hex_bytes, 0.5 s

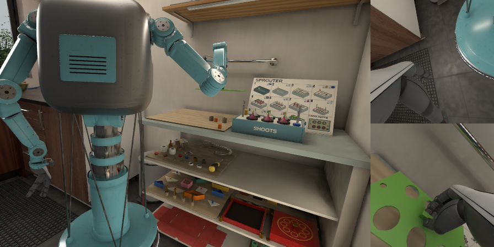R 214 42 1168, 0 100 1, 49 -1 87, 6, tips 15 35 124, 24 56 125, 7 56 125. L -677 563 812, -12 83 -55, 8 -54 -84, 96, tips 15 12 123, 21 -106 124, 4 -106 125. Base. Camera 1007, 1 23 97, 100 -4 0

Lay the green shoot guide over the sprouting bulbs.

43A3B77DD800800800FFF800800800800800800800800800800800800800800800000800800800800800800800800800800800800
